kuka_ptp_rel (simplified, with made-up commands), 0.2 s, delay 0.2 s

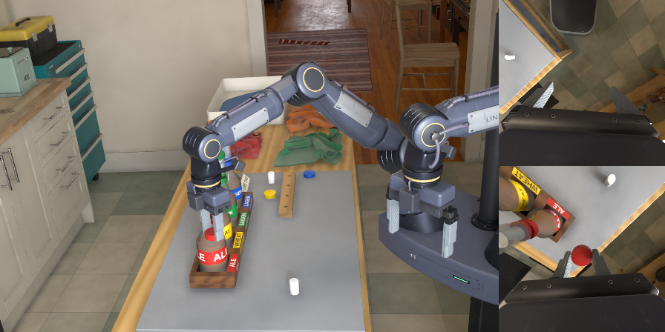R joints 14 41 12 58 -28 80 0, 589 -340 1079, 1 0 -100, 1 100 0, 39. L joints -23 18 3 88 -19 83 30, 429 120 1189, 0 0 -100, 0 100 0, 110. Torso joints 584. Base. Camera 1246 708 1829, -54 -72 -43, -77 63 -9

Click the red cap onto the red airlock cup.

R: PTP_REL {A1 2.03, A2 -3.74, A3 -0.11, A4 -0.44, A5 0.85, A6 3.11, A7 -3.47}
R: GRIP(23.2)
